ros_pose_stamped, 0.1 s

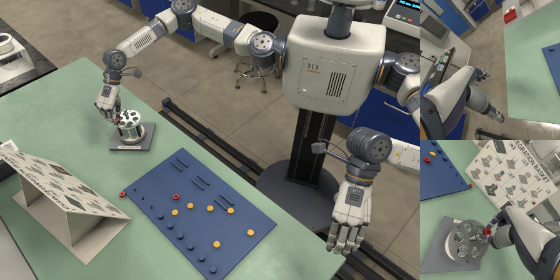R 367 -702 124, 0 0 -100, 100 -1 0, 4, tips 13 34 125, 17 62 126, 7 45 69, -10 42 62, -21 40 56. L 608 112 230, 0 0 -100, -100 0 0, 96, tips 15 12 123, 21 -106 124, 4 -106 125, -13 -107 122, -28 -104 102. Base. Camera 1084 14 1008, -61 -28 -74, -37 93 -6
right_pose: {position: {x: 0.3670, y: -0.7025, z: 0.1242}, orientation: {x: 0.710, y: 0.705, z: 0.000, w: 0.001}}
right_gripper: {position: 0.0045}
right_thumb: {thumb_x: 0.0134, thumb_y: 0.0339, thumb_z: 0.1247}
right_index: {index_x: 0.0172, index_y: 0.0616, index_z: 0.1256}
right_middle: {middle_x: 0.0065, middle_y: 0.0451, middle_z: 0.0695}
right_ring: {ring_x: -0.0099, ring_y: 0.0418, ring_z: 0.0622}
right_little: {little_x: -0.0212, little_y: 0.0404, little_z: 0.0562}
left_pose: {position: {x: 0.6085, y: 0.1118, z: 0.2298}, orientation: {x: 0.707, y: -0.707, z: 0.000, w: 0.000}}
left_gripper: {position: 0.0960}
left_thumb: {thumb_x: 0.0151, thumb_y: 0.0120, thumb_z: 0.1231}
left_index: {index_x: 0.0211, index_y: -0.1057, index_z: 0.1242}
left_middle: {middle_x: 0.0040, middle_y: -0.1062, middle_z: 0.1253}
left_ring: {ring_x: -0.0125, ring_y: -0.1069, ring_z: 0.1215}
left_little: {little_x: -0.0281, little_y: -0.1044, little_z: 0.1022}
base: {forward: 0.0000, left: 0.0000, turn_left: 0.000}

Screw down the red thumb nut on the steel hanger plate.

right_pose: {position: {x: 0.3667, y: -0.7021, z: 0.1245}, orientation: {x: 0.710, y: 0.704, z: -0.001, w: 0.001}}
right_gripper: {position: 0.0000}
right_thumb: {thumb_x: 0.0180, thumb_y: 0.0397, thumb_z: 0.1221}
right_index: {index_x: 0.0162, index_y: 0.0565, index_z: 0.1236}
right_middle: {middle_x: 0.0065, middle_y: 0.0450, middle_z: 0.0686}
right_ring: {ring_x: -0.0099, ring_y: 0.0418, ring_z: 0.0619}
right_little: {little_x: -0.0216, little_y: 0.0405, little_z: 0.0561}
left_pose: {position: {x: 0.6083, y: 0.1120, z: 0.2299}, orientation: {x: 0.707, y: -0.707, z: 0.000, w: 0.000}}
